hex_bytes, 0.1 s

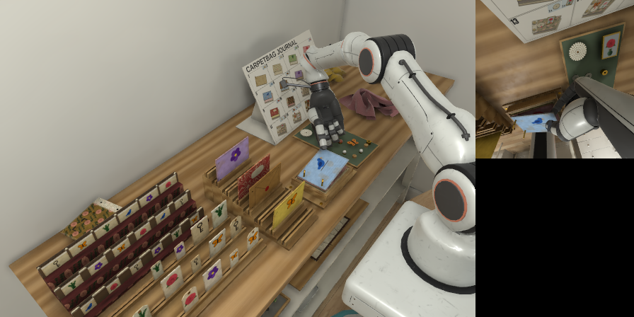R 257 755 934, 1 30 -96, 27 92 29, 3, tips 21 49 177, 22 84 179, 9 62 105, -14 57 93, -30 55 84. Base. Camera 1634, -2 65 76, 100 3 0

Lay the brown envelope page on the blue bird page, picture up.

7E680D7C4800800800F9C800800800800800800800800800800800800800800800800800800
